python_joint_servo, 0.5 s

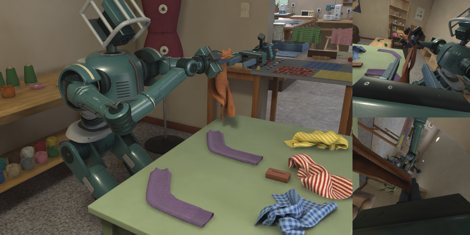R joints 82 20 -64 99 -97 25 -131, 482 144 1110, 25 97 0, -66 17 73, 4. L joints 89 50 -70 60 -15 99 -75, 498 232 1078, -27 -96 -11, -96 27 0, 59. Torso joints 245. Base. Camera 1035 -1054 1362, -51 78 -35, 84 54 -2
right.servo_j([1.430, 0.350, -1.109, 1.730, -1.688, 0.428, -2.285])
right.gripper.move(0.004)
left.servo_j([1.546, 0.868, -1.222, 1.043, -0.254, 1.723, -1.303])
left.gripper.move(0.059)
torso.move(0.245)
base.move(0.000, 0.000, 0.000)

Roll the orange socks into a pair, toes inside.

right.servo_j([1.457, 0.369, -1.145, 1.745, -1.728, 0.394, -2.584])
right.gripper.move(0.000)
left.servo_j([1.523, 0.857, -1.207, 1.055, -0.218, 1.690, -1.299])
